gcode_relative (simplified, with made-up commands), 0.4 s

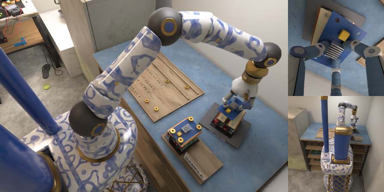R 572 -210 999, -1 -2 -100, -6 100 -2, 29, tips 0 -22 147, 20 11 146, -20 12 146. Base. Camera 16 -317 1597, 38 48 -79, 79 -61 2

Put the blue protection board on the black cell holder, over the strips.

G91 G1 X4.5 Y-14.2 Z-21.6 A0.4 B0.0 C6.6 S14.7
